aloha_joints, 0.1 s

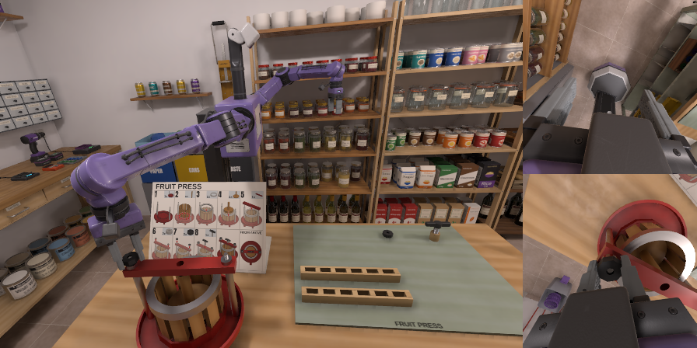R joints 148 75 -128 48 100 -103 131, -97 -815 240, 0 0 -100, 72 69 0, 33. L joints 131 39 60 86 -24 -110 87, 541 216 370, 1 0 -100, 22 -98 0, 94. Torso joints 836. Base. Camera 274 -1226 625, -11 91 -40, 99 9 -7
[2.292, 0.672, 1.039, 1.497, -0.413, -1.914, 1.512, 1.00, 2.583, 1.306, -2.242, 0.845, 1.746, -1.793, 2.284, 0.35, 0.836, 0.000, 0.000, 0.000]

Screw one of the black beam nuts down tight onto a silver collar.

[2.294, 0.672, 1.039, 1.498, -0.412, -1.916, 1.514, 1.00, 2.554, 1.311, -2.236, 0.849, 1.774, -1.805, 2.527, 0.24, 0.835, 0.000, 0.000, 0.000]
